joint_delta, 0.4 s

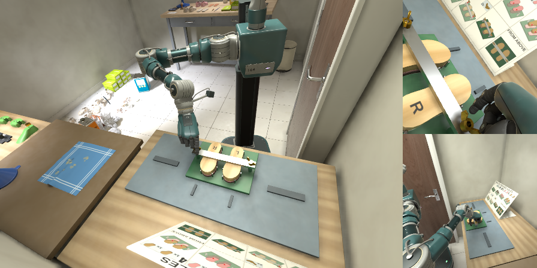R joints 91 85 -93 124 67 -58 37, 470 -294 91, -1 -1 -100, 99 14 -1, 43, tips 15 7 124, 15 88 126, 6 43 74, -10 42 64, -22 40 57. Torso joints 600. Base. Camera 976 -195 647, -71 -10 -70, -2 99 -12

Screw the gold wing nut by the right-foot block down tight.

R500508503508502497498499t500500500i500500500m500500500r500499501l501500501 B500500500
